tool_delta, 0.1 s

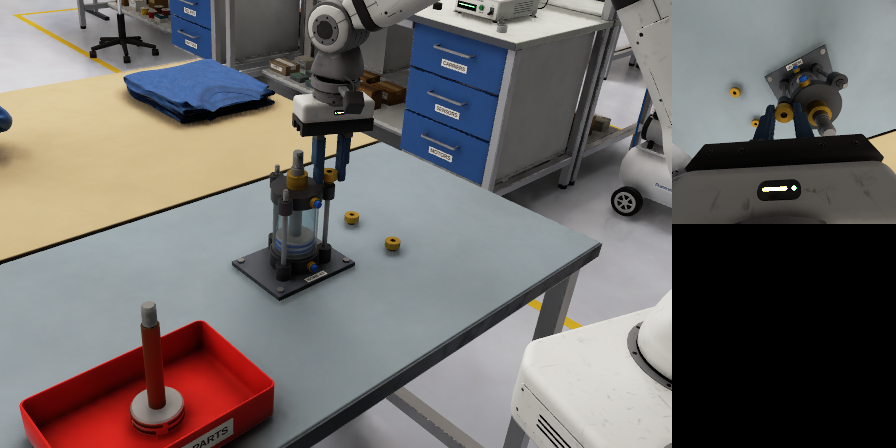R 19 445 927, 0 100 0, -93 0 -36, 25. Camera 611, 3 50 87, 100 -7 0

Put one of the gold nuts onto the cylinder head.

R500500501500500563476
